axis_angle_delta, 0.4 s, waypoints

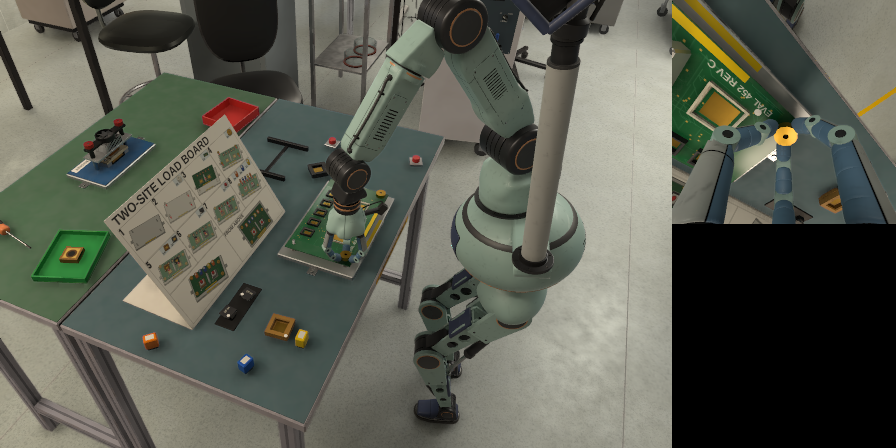R 322 240 49, 0 0 -100, -9 100 0, 18, tips 0 -16 146, 16 9 146, -15 8 145. Base. Camera 160 1122 987, 15 -71 -68, -98 -21 1

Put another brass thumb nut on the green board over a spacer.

position: -0.1 0.1 -0.2; rotation: 0.00 0.01 -1.00 54.3; gripper: 0.4; thumb: 0.1 2.1 -1.1; index: -2.9 -1.6 -2.1; middle: 2.6 -1.2 -1.6
base: 0.0 0.0 0.0
